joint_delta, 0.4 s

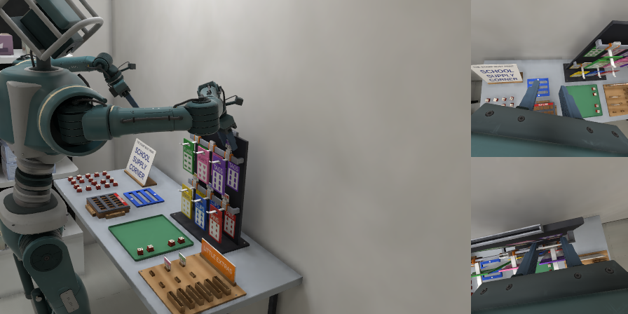R joints 97 33 -93 92 72 -76 61, 586 -138 378, 45 0 -89, 0 -100 0, 43. L joints 92 86 -81 127 -99 67 -152, 443 325 415, 56 -16 -82, -27 -96 0, 40. Torso joints 485. Base. Camera -289 -1354 866, 56 76 -34, 82 -57 7

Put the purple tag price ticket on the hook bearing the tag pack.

R495502498503495504503496 B500500500
